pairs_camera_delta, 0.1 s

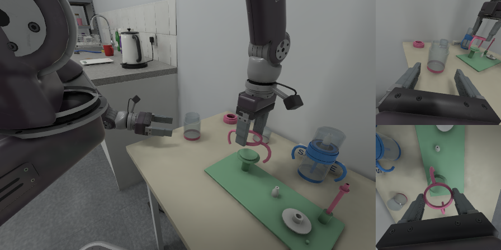R 173 28 479, 1 86 52, -78 33 -53, 69. L -72 4 667, 98 13 15, 7 50 -86, 84. Base. Camera 399, 0 -86 -51

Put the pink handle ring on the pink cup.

R: position x=-23 y=-43 z=-6 rotation rx=-0.1 ry=-7.4 rz=-3.9 grip=-9 | L: position x=+0 y=+0 z=+0 | base forward=+0 left=+0 turn_left=+0.0
